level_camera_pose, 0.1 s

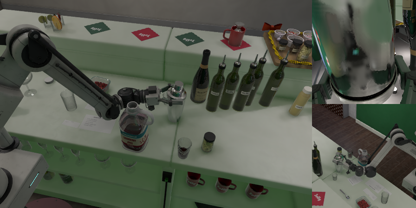R 122 684 768, 99 -12 -1, 1 0 100, 95. Base. Camera 853, 1 70 71, 100 -1 0
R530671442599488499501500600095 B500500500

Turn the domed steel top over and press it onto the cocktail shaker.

R530671442599485499501500600071
